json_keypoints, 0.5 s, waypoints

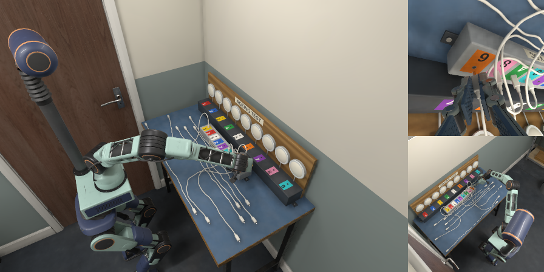R 647 -201 90, 46 46 -76, -70 71 0, 11. Base. Camera 117 -855 1024, 32 67 -66, 89 -46 -4
{"arm": {"points": [591.1, -256.0, 180.6, 657.5, -211.5, 89.8, 635.8, -189.6, 89.9]}, "base": [0.0, 0.0, 0.000]}

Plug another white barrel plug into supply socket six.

{"arm": {"points": [590.5, -255.1, 168.2, 653.3, -207.0, 77.3, 638.9, -192.4, 77.4]}, "base": [0.0, -0.1, 0.000]}
